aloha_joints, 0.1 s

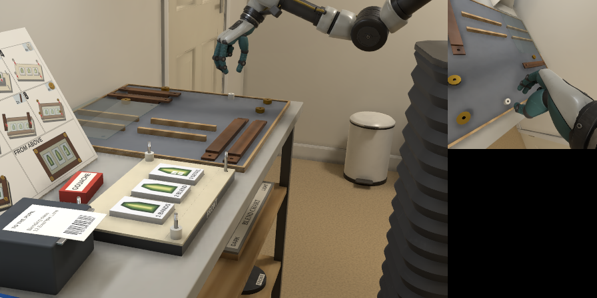R joints 38 24 72 42 -81 -35, 595 -358 100, 0 1 -100, 87 50 0, 29, tips 15 25 124, 24 69 126, 6 69 125, -10 40 66, -21 39 60. Torso joints 389. Base. Camera 456 1190 434, 9 -93 -35, -99 -11 3
[0.663, 0.416, 1.264, 0.737, -1.406, -0.615, 0.31, 0.015, 0.025, 0.124, 0.024, 0.069, 0.126, 0.006, 0.069, 0.125, -0.010, 0.040, 0.066, -0.021, 0.039, 0.060, 0.389, 0.000, 0.000, 0.000]

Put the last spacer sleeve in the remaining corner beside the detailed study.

[0.654, 0.413, 1.250, 0.737, -1.387, -0.627, 0.31, 0.015, 0.024, 0.124, 0.024, 0.069, 0.125, 0.006, 0.069, 0.125, -0.010, 0.040, 0.066, -0.022, 0.039, 0.059, 0.389, 0.000, 0.000, 0.000]
